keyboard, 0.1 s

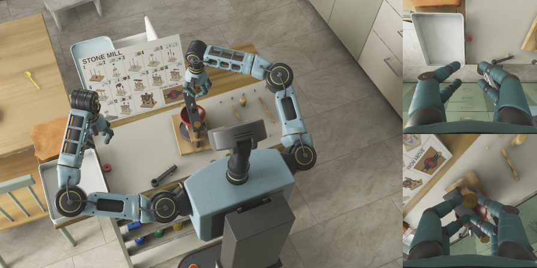R -10 1433 1145, 1 100 0, 95 -1 -31, 21, tips 19 -18 130, 19 19 131, -19 7 126, -19 -6 127. L -347 1349 868, 1 100 0, 93 -1 37, 31, tips 19 23 131, 19 -24 131, -19 -24 131, -19 24 131. Base. Camera 1649, 0 83 55, 100 -1 0

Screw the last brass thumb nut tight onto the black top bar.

R> a7 r1 s3 q2 x15
